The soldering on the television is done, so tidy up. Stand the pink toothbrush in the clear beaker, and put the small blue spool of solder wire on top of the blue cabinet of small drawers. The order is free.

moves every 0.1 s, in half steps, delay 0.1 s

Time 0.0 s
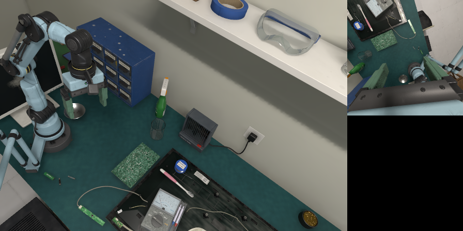C551 R456644363499599485424490436094

hold
R506504500
R514512502499498497500
R531528504498496495500
R551544508497494492500
R570558509495492491500
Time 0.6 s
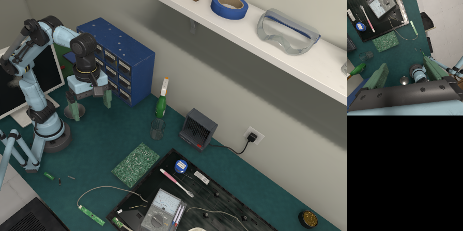C551 R461648364502599484425491435094

R582568510495490491500
R586574512495490491500
R590576513496490490500
R590576513496492490500
R590576513498492490500
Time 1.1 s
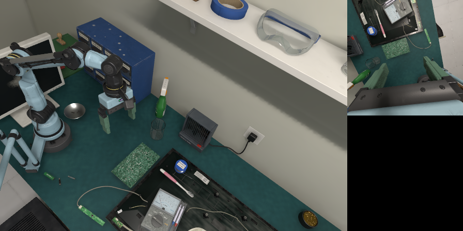C551 R482666367511597480430493429094

R589576511498490490500
R587576510496490490496
R587576510496492490500
R587576510496492490492
R588580508496490490500
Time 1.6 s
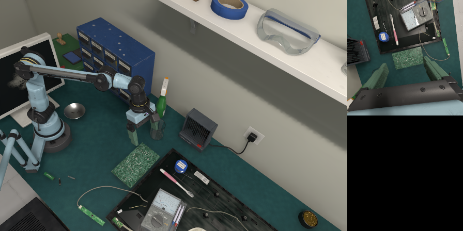C551 R505686369520595478435496424094

R586580505496490490489
R583580504496492490500
R584580502495492491496
R582584499495490491500
R580584496496490490500
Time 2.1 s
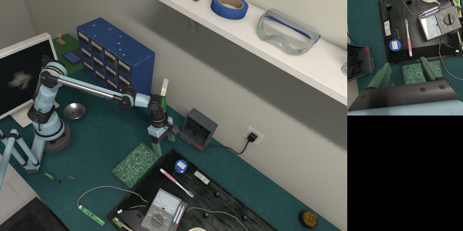C551 R527707371529592476441498419079

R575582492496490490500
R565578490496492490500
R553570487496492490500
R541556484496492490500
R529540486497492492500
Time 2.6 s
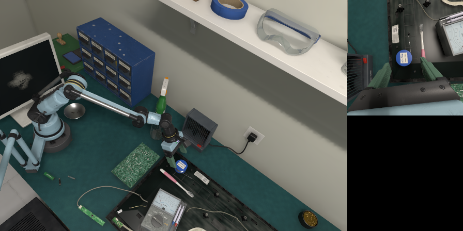C551 R544727368539588475447499415079

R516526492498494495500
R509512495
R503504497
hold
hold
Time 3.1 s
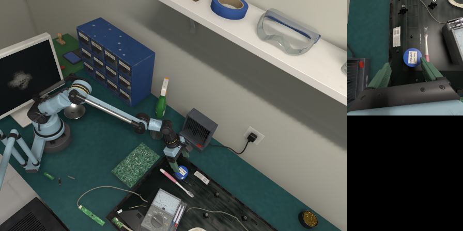C551 R547732366543587475450500413079

R502500496500506500500
R501498492500512500500
R502498484500522500500
R504500476500532500500
R503506473500538500500
R501512477500538500500
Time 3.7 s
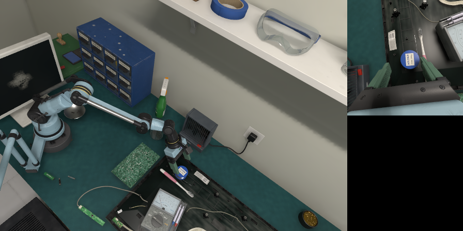C551 R548732363539587469438500422079

R501520483498538499500
R500524489498536499500
R500522494500528500500
R500518496500518500492
R501512498500508500500
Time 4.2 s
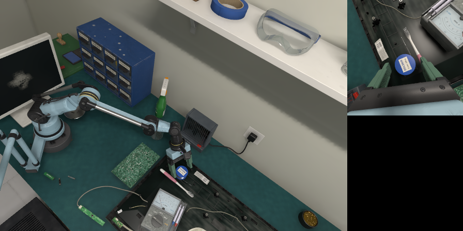C551 R548736359528587458417500445079

R501508498
R500504500
R500502500
hold
R500500500500500500460
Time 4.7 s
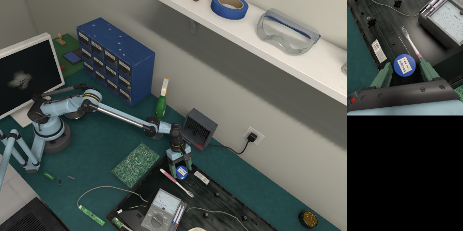C551 R548738359526587457415500448071

R500500500500500500460
R500500500500500500460
R500500500500500500490
R500498500500500500490
R500488500500500500490
R499470502
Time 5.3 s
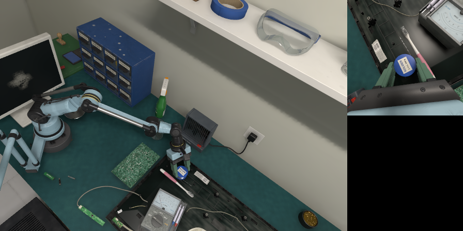C551 R548738359526587457415500448054

R494442508
R489420515
R487426521
R488446519
R493472512
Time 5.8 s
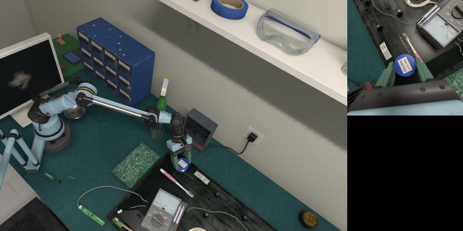C551 R546723362526587458415500448054

hold
R500498500
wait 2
R495490507500496500500
R489480515500490500500
R481460529500482500500
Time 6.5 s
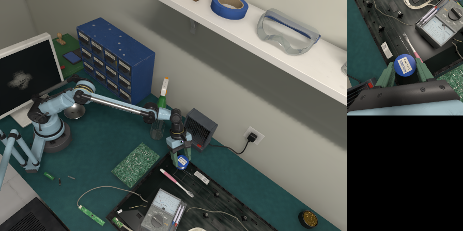C551 R545720363526587458415500447054

R472442541500474500500
R464426550500470500500
R459418557500468500500
R455414562500468500500
R454416563500470500500
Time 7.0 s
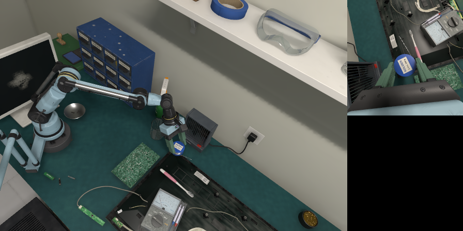C551 R537705374535587465429500430054

R453418567500470500500
R452420569500468500500
R451424573500468500500
R452426575500468500500
R451430577500470500500
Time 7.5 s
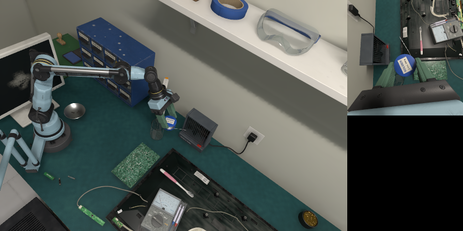C551 R525684391544587476451500413054

R449436581500470500500
R448440584500470500500
R449446587500468500500
R447452591500468500500
R446458594500468500500
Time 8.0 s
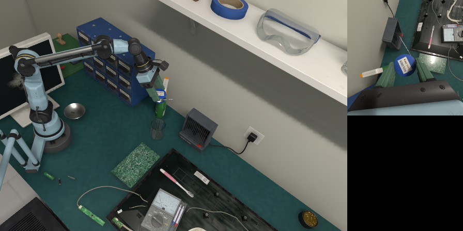C551 R512668412549587488477500403054

R445464596500470500500
R446472599502470501500
R447482602502470501500
R448488606500468500500
R448496604500468500500
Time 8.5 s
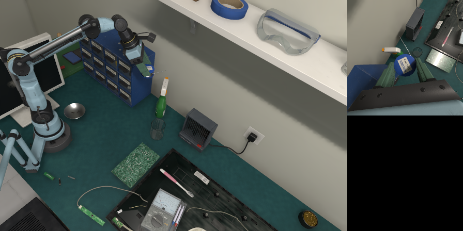C551 R498660438550587502504500400054

R448502606502468501500
R448506606502468501500
R448508606500470500500
R449514602500470500500
R450520600502470501500
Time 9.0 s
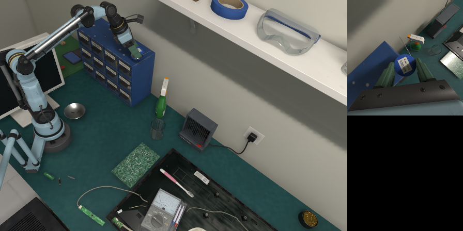C551 R484660464547587515532499405054

R457526588502476501500
R465532570500484500500
R476538547
R487538527
R495530511
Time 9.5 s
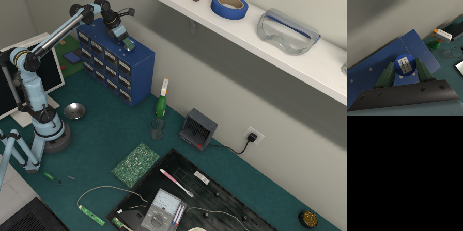C551 R474668485544587523548499412054

R499520502502500501522
R500510500
hold
hold
hold
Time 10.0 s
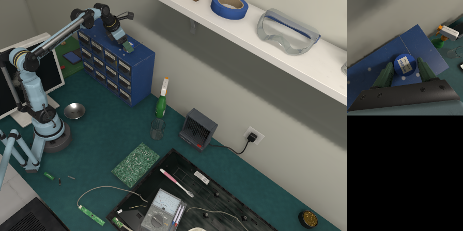C551 R473672486544587524548500412070

hold
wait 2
R495490496
R488476493
R477456486
R472440478
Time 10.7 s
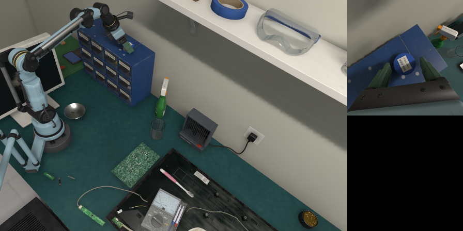C551 R472670485544587524548500412076

R482436454500502500500
R501444429500506500500
R527468409499512502500
R543490401497518501500
R553504398497522501500
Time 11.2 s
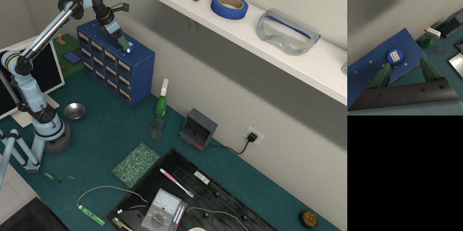C551 R471657472544587522544501410076

R555510399498522504500
R555514399498522504500
R554520401497522501500
R554526401497522501500
R553532403498522504500
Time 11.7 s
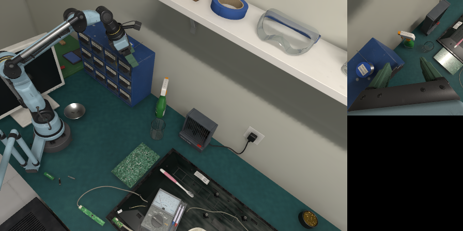C551 R485659446546588513526500404076

R550536404498522504500
R550540404497522501500
R550542406497520501500
R552544407499520502500
R549548408498522504500
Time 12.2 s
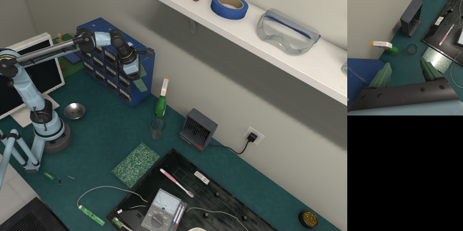C551 R498669421545589504508500400076

R548550410498522504493
R547550411499522502500
R546550411499522502486
R546552411499522502500
R547554411499520502489
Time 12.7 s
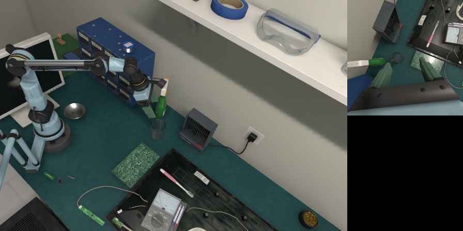C551 R510682398543590495489500401066

R547554413499520502500
R546556415500522504492
R546556415501522503500
R548558416499522502493
R547560418499520502500
